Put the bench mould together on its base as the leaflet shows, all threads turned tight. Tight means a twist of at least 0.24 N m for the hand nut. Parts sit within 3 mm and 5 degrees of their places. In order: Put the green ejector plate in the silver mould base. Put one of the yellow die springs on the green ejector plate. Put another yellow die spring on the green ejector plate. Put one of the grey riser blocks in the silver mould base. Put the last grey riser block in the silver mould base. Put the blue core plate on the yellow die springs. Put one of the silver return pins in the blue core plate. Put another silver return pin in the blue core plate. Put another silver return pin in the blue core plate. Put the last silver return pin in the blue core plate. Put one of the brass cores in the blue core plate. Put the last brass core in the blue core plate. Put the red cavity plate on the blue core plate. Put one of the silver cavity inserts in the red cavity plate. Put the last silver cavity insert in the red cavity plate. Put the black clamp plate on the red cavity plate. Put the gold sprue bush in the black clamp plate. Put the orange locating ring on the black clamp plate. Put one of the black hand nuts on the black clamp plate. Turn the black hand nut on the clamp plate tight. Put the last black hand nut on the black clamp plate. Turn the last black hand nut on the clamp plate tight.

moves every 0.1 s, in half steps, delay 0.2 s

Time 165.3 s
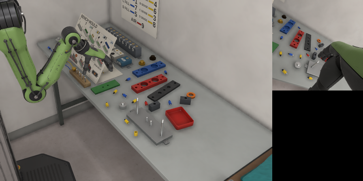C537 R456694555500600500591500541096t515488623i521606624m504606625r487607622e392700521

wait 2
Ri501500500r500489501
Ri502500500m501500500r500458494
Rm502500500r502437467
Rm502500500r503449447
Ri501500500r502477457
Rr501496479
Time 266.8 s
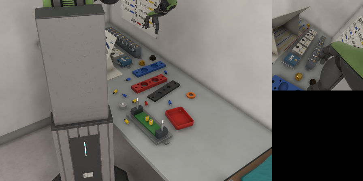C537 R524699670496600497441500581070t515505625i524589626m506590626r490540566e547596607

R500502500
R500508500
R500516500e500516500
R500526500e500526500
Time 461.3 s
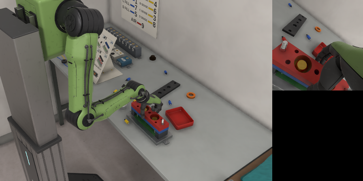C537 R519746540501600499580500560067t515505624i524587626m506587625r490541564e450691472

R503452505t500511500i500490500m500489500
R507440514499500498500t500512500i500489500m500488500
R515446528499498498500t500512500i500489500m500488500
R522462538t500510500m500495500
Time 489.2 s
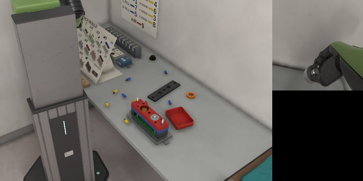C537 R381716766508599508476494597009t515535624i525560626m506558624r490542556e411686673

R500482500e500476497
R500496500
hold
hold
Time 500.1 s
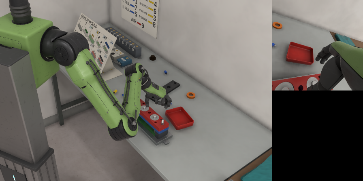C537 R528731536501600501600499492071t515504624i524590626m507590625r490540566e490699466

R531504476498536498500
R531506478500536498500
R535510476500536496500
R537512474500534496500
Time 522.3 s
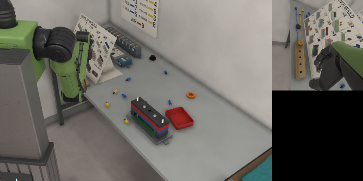C537 R423728623501600490491510599039t515520625i524574625m506574625r490540566e427714542

B513501547
R500500500 B510501538
B507501529
R502498497 B505501520
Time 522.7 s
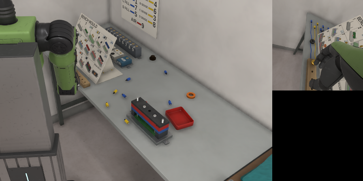C537 R405727632502600490478510597039t515520625i524574625m506574625r490540566e419714553

B503501510
hold
hold
hold
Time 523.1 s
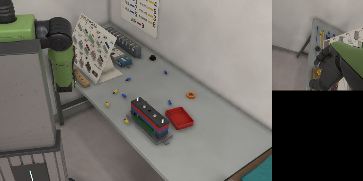C537 R398727634503600491473510596039t515520625i524574625m506574625r490540566e417714555

R500500500
hold
hold
hold
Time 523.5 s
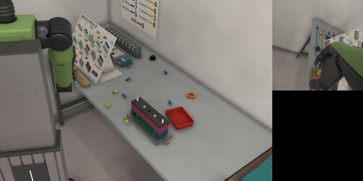C537 R398727634503600491473510596039t515520625i524574625m506574625r490540566e417714555

R508494514503506499500 B500500500
R518494532506510501500
R526506549511516502500
R533524560512518503500
R535544561512518503500
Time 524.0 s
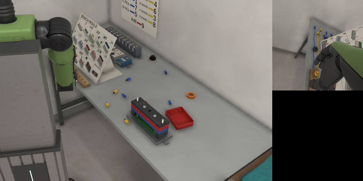C537 R400727639502600494478506597039t515520625i524574625m506574625r490540566e420713558

R530560554511514502500
R524566538509510501500
R516562524506506501500
R507552511504502500500
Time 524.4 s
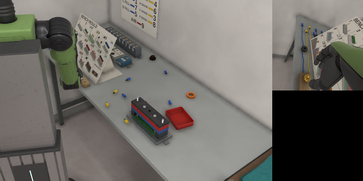C537 R407737652500600501490499600039t515520625i524574625m506574625r490540566e425713559

R502540504
R502522501
hold
hold
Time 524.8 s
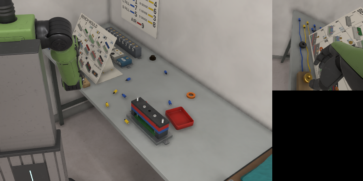C537 R408748654499600504492496600039t515520625i524574625m506574625r490540566e426713558

hold
R500516500
R500530500
R498534499
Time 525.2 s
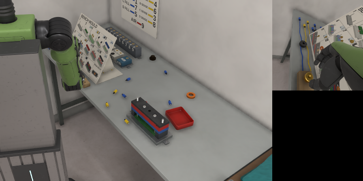C537 R409750654500600504492496600039t515520625i524574625m506574625r490540566e426713558

R498532499
R500526500
R500520500
hold
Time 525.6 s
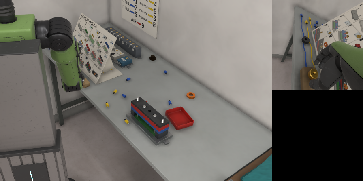C537 R408756654499600504492496600039t515520625i524574625m506574625r490540566e426714557

hold
R500500500
Rt500510500i500492500m500492500
Rt500513500i500488500m500488500
Ri499488500m500488500
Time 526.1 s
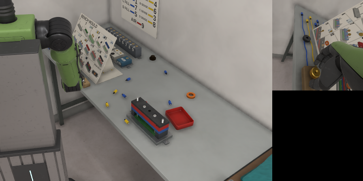C537 R408757654499600504492496600036t515521625i524572625m506572625r490540566e426714557

Rt500505498i499498499m500498499r500500499
Rt501511496i499497498m500498498r500500497
Rt502518494i499494498m500496497
Ri499492498m500493497r500500497
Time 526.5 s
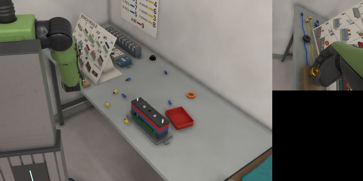C537 R409757654499600504492496600021t515529625i524565625m506564625r490540566e426714557

Rt501515496r500500497
Ri499491498
Rr500500497
Rr500500497
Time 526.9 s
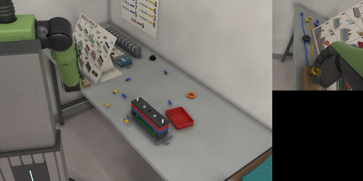C537 R409757654499600504492496600019t515531624i524565625m506564625r490541561e426714557

hold
Rt502515495r500501497
R499500502
hold
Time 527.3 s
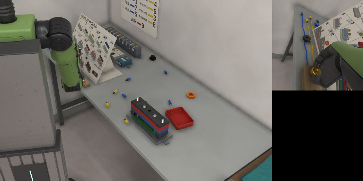C537 R409757654499600504492496600018t515531624i524565625m507564625r490541559e426714557

Rr500501499
hold
hold
R500480500
R500460500
